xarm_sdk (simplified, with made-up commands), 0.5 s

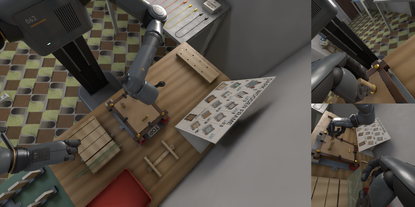R 542 -258 247, 1 1 -100, 49 87 1, 9, tips 17 28 108, 25 64 109, 6 44 75, -13 40 66. L 477 82 115, 0 -4 -100, 100 1 0, 8, tips 17 -34 123, 25 -59 124, 6 -58 124, -14 -42 56. Base. Camera 751 -66 805, -22 26 -94, 68 73 4
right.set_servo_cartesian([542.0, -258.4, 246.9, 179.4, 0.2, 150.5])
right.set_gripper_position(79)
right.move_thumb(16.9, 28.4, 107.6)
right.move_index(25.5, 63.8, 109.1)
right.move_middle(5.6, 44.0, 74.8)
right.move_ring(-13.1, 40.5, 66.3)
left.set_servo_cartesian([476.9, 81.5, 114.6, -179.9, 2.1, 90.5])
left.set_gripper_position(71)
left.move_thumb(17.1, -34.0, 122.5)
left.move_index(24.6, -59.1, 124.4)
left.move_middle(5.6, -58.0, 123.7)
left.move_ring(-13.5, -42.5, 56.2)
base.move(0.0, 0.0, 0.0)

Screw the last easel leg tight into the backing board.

right.set_servo_cartesian([541.7, -258.5, 247.0, 179.3, 0.2, 150.5])
right.set_gripper_position(76)
right.move_thumb(16.8, 28.5, 107.6)
right.move_index(25.7, 63.8, 109.0)
right.move_middle(5.6, 44.0, 74.9)
right.move_ring(-13.4, 40.8, 66.1)
left.set_servo_cartesian([476.3, 80.9, 116.4, -179.8, 1.4, 84.5])
left.set_gripper_position(0)
left.move_thumb(18.1, -46.9, 118.6)
left.move_index(23.6, -50.1, 121.4)
left.move_middle(5.6, -52.0, 120.7)
left.move_ring(-13.4, -42.5, 56.1)
